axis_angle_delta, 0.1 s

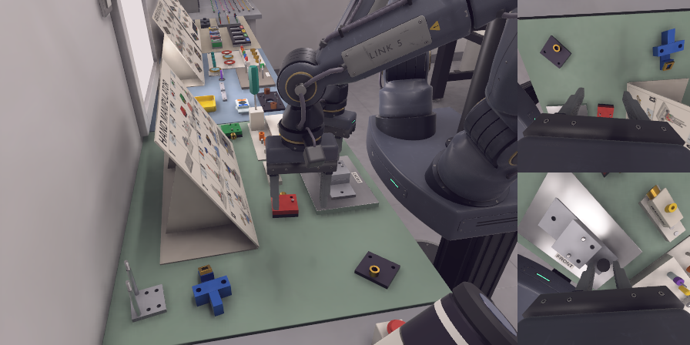R 327 -12 827, 0 0 -100, 77 -64 0, 34. L 459 244 907, 0 0 -100, 99 -12 0, 72. Base. Camera 587 753 1323, -10 -82 -56, -99 14 -4

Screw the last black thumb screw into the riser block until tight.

right position: -0.2 -0.7 2.6; rotation: -0.01 0.01 1.00 6.0
left position: -0.1 0.0 0.0
